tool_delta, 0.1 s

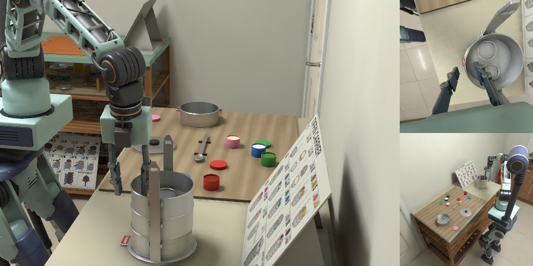R -138 553 1115, 1 98 17, 100 0 -8, 45. Base. Camera 1552, 1 36 93, 100 -2 0

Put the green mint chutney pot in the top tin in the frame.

R505500478500500500512 B500500500
